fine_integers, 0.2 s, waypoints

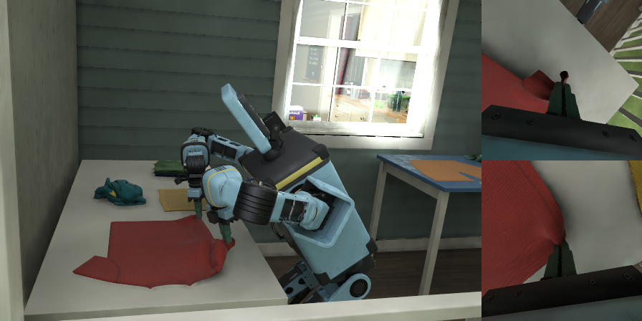R 366 -179 845, -11 0 -99, -43 -90 4, 3. L 326 139 888, -26 1 -97, -41 91 11, 3. Base. Camera 665 1451 1514, -26 -93 -26, -97 25 8
36611,-17942,84520,30410,-6827,-1680,306,32553,13876,88793,6258,-28208,-903,332,0,0,0

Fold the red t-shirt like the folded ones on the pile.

37189,-17966,84670,30014,-8069,-1773,124,33907,13866,89195,7529,-27960,-963,0,-19,-3,0
